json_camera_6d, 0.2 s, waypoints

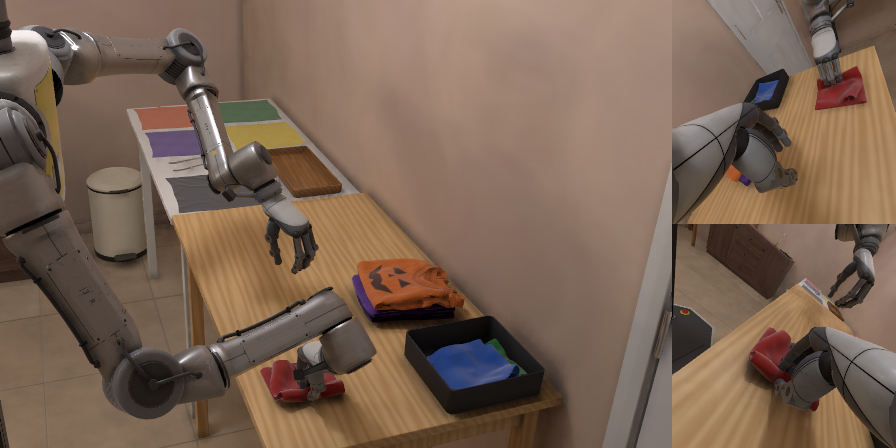R -48 324 1487, -8 84 54, -36 -52 77, 8, tips 18 44 130, 24 67 133, 7 69 134, -11 70 131. L -107 85 1706, -4 90 44, -84 -26 47, 35, tips 14 -25 134, 25 -76 135, 6 -76 135, -11 -77 131. Base. Camera 1747, 4 -90 -44
{"right": {"position": [-0.048, 0.324, 1.487], "rotation": [-0.928, 0.136, -0.346, -0.364, -0.523, 0.771], "gripper": 0.008, "thumb": [0.018, 0.044, 0.130], "index": [0.024, 0.067, 0.133], "middle": [0.007, 0.069, 0.134], "ring": [-0.011, 0.070, 0.131]}, "left": {"position": [-0.107, 0.085, 1.706], "rotation": [-0.535, 0.355, -0.766, -0.844, -0.264, 0.467], "gripper": 0.035, "thumb": [0.014, -0.025, 0.134], "index": [0.025, -0.076, 0.135], "middle": [0.006, -0.076, 0.135], "ring": [-0.011, -0.077, 0.131]}, "base": [0.000, 0.000, 0.000]}

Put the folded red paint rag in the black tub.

{"right": {"position": [-0.048, 0.323, 1.489], "rotation": [-0.928, 0.137, -0.345, -0.367, -0.486, 0.793], "gripper": 0.000, "thumb": [0.017, 0.050, 0.129], "index": [0.024, 0.062, 0.133], "middle": [0.007, 0.067, 0.133], "ring": [-0.011, 0.067, 0.131]}, "left": {"position": [-0.107, 0.085, 1.706], "rotation": [-0.535, 0.355, -0.767, -0.844, -0.264, 0.467], "gripper": 0.035, "thumb": [0.014, -0.026, 0.134], "index": [0.025, -0.076, 0.135], "middle": [0.006, -0.077, 0.135], "ring": [-0.011, -0.077, 0.131]}, "base": [0.000, 0.000, 0.000]}
